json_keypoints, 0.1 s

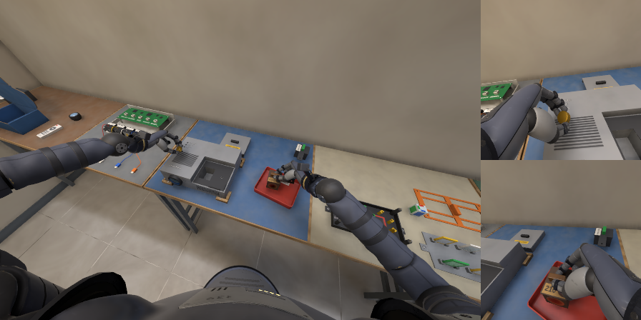R 505 -114 96, 17 68 -72, 97 -25 0, 1, tips 16 35 124, 16 56 126, 6 46 63, -10 43 56, -22 42 51. L 579 305 140, 14 -50 -85, -99 -1 -15, 17, tips 13 -31 124, 23 -63 125, 5 -62 125, -10 -43 55, -22 -42 51. Base. Head 4 50. Camera 127 6 631, 64 5 -77, 7 -100 0
{"right": {"points": [484.5, -195.8, 182.1, 495.0, -111.9, 96.2, 515.1, -117.1, 96.2], "thumb": [16.1, 35.2, 124.4], "index": [15.8, 56.4, 126.1], "middle": [6.1, 45.6, 62.6], "ring": [-10.0, 43.0, 55.7], "little": [-21.9, 41.5, 50.7]}, "left": {"points": [562.6, 365.3, 241.8, 560.6, 304.5, 136.7, 597.0, 304.8, 142.3], "thumb": [13.2, -30.6, 123.9], "index": [23.3, -62.6, 125.2], "middle": [5.4, -62.0, 125.1], "ring": [-10.1, -43.4, 55.4], "little": [-22.1, -42.0, 50.6]}, "base": [0.0, 0.0, 0.000], "head": [0.073, 0.877]}

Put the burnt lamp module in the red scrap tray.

{"right": {"points": [484.7, -196.7, 164.9, 495.6, -112.9, 79.1, 514.9, -117.9, 79.1], "thumb": [19.1, 52.7, 118.2], "index": [19.5, 37.9, 118.8], "middle": [6.1, 45.6, 62.5], "ring": [-10.1, 43.3, 55.6], "little": [-21.5, 41.5, 50.6]}, "left": {"points": [562.4, 365.3, 242.0, 567.8, 304.6, 138.1, 589.4, 304.8, 141.4], "thumb": [14.3, -46.4, 119.1], "index": [23.0, -56.1, 123.3], "middle": [6.0, -54.0, 122.2], "ring": [-10.5, -42.9, 55.6], "little": [-21.7, -42.0, 50.7]}, "base": [0.1, 0.0, 0.000]}
